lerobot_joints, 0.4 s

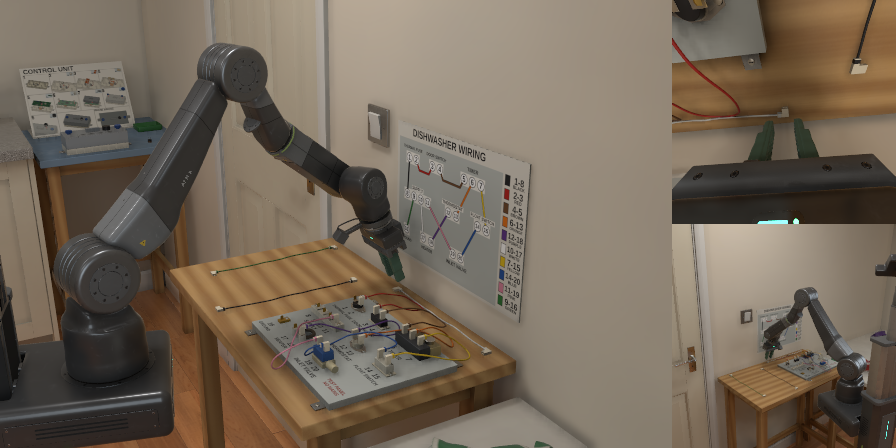R joints -26 49 78 -7 33 17, 662 203 46, 33 8 -94, -25 97 0, 26. Torso joints 462. Base. Camera 215 -1306 723, 19 92 -34, 98 -21 -1
{"j1.pos": -25.9, "j2.pos": 49.4, "j3.pos": 78.2, "j4.pos": -7.4, "j5.pos": 33.1, "j6.pos": 16.8, "grip.pos": 23, "t1.pos": 461.6, "forward.pos": 0.0, "left.pos": 0.0, "turn_left.pos": 0.0}

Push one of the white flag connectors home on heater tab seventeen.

{"j1.pos": -25.7, "j2.pos": 50.6, "j3.pos": 78.0, "j4.pos": -7.0, "j5.pos": 31.8, "j6.pos": 16.4, "grip.pos": 23, "t1.pos": 461.6, "forward.pos": 0.0, "left.pos": -0.1, "turn_left.pos": 0.0}
